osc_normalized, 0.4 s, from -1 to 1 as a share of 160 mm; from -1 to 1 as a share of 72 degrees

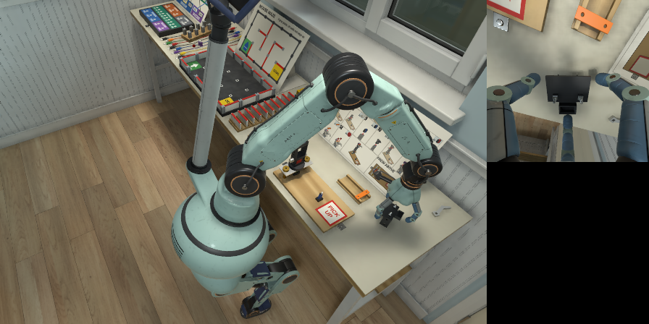R 397 -219 819, 0 1 -100, 100 -4 0, 95, tips 0 -56 147, 48 28 146, -48 28 146. Base. Camera -317 -556 1734, 29 59 -75, 91 -42 2

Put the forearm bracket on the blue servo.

[0.001, -0.002, -0.007, 0.000, 0.000, 0.000, -0.07, 0.000, 0.083, 0.000, -0.070, -0.038, 0.000, 0.071, -0.038, 0.000, 0.000, 0.000, 0.000]
